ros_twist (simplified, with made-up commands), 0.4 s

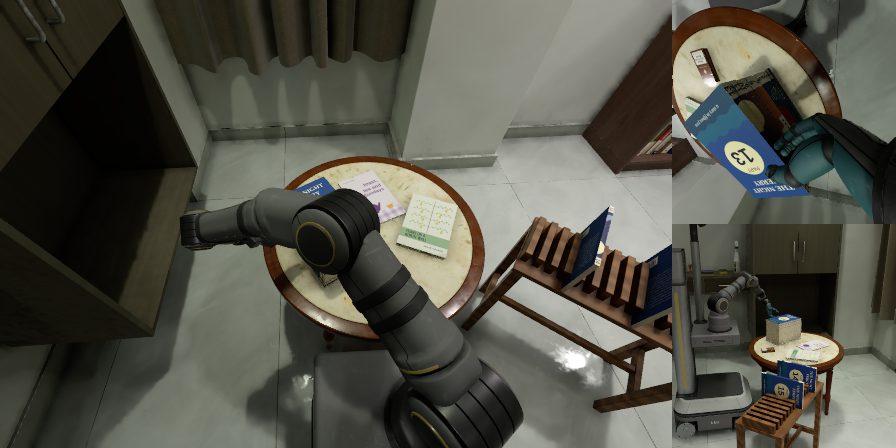R 467 240 638, 62 -78 -7, -4 6 -100, 22, tips 12 22 104, 19 56 106, 6 56 105. Base. Camera 14 156 1231, 60 -3 -80, -5 -100 0

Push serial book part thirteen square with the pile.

twist: {linear: {x: 0.001, y: -0.001, z: 0.001}, angular: {x: 0.00, y: 0.00, z: 0.00}}
gripper: {position: 0.022}
thumb: {thumb_x: 0.000, thumb_y: 0.000, thumb_z: 0.000}
index: {index_x: 0.002, index_y: 0.001, index_z: -0.003}
middle: {middle_x: 0.000, middle_y: 0.000, middle_z: 0.000}
cmd_vel: {linear: {x: 0.000, y: 0.000}, angular: {z: 0.000}}
